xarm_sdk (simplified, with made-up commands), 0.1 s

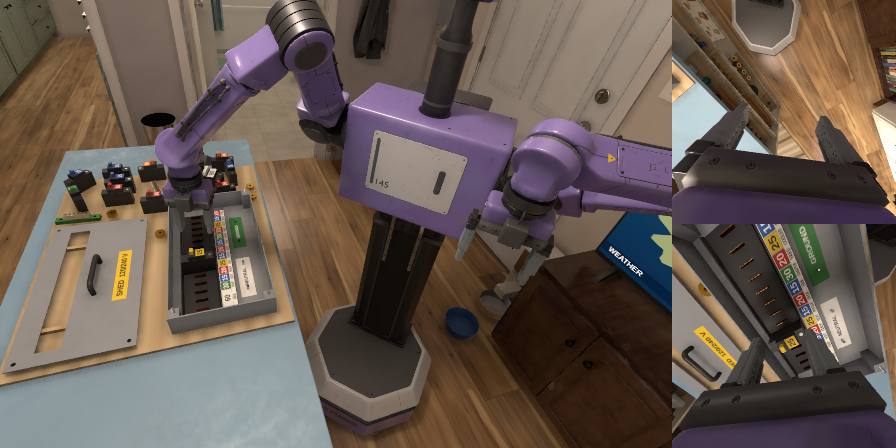R 348 -431 959, 1 0 -100, -44 90 -1, 58. L 300 198 1135, 0 0 -100, 0 100 0, 94. Base. Camera 806 108 1562, -70 -28 -66, -44 89 9
right.set_servo_cartesian([348.0, -431.4, 959.2, -179.6, 0.2, -153.9])
right.set_gripper_position(526)
left.set_servo_cartesian([299.7, 198.2, 1134.7, -179.9, 0.0, -179.9])
left.set_gripper_position(850)
base.move(0.0, 0.0, 0.0)

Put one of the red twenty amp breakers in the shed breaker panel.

right.set_servo_cartesian([311.2, -452.0, 959.0, -179.6, 0.3, -178.2])
left.set_servo_cartesian([300.3, 197.2, 1134.5, -179.9, 0.0, -179.9])
base.move(0.2, 0.0, 0.0)
